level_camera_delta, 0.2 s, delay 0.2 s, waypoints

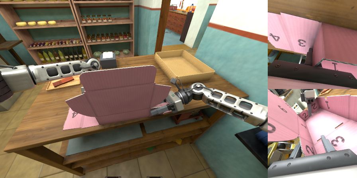R 86 386 280, -91 39 -15, 2 40 92, 58. L -167 401 283, 9 84 -53, 98 0 17, 3. Base. Head 0 43. Camera 425, 0 68 73, 100 0 0

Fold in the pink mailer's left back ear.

R534500507501498507482 L499502499501501500497 B500500500 E499500
